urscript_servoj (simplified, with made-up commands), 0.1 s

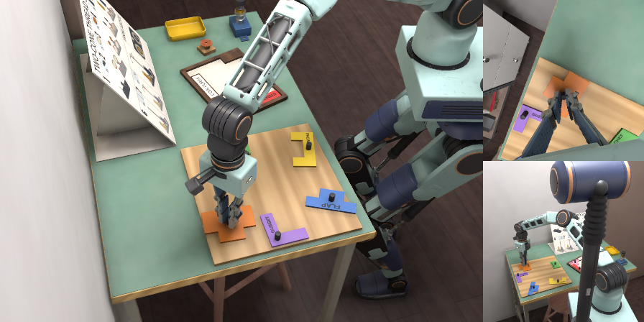R joints -23 63 32 62 -32 63 -2, 527 409 42, 0 1 -100, 84 -54 -1, 12. Torso joints 338. Base. Camera 507 1073 980, 0 -66 -75, -100 -1 1
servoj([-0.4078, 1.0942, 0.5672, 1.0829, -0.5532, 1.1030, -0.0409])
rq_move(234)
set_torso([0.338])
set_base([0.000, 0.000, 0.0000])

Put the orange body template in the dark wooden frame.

servoj([-0.3985, 1.0565, 0.5750, 1.0879, -0.5394, 1.1338, -0.0498])
rq_move(255)
